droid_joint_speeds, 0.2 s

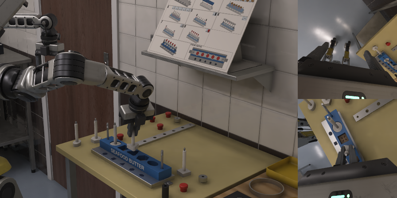R joints 48 127 -72 108 -46 60 -81, 230 -515 121, 25 30 -92, 76 -64 0, 11. L joints 118 5 -96 82 -62 91 -104, 401 -48 248, 0 0 -100, 0 -100 0, 110. Torso joints 433. Base. Camera -1106 -1205 757, 86 40 -32, 43 -90 0

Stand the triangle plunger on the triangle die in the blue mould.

[0.03, 0.00, -0.14, -0.01, 0.00, -0.06, -0.10, 1.00, 0.00, 0.00, 0.00, 0.01, 0.00, 0.00, 0.01, 0.00, 0.000, 0.000, 0.000, 0.00]
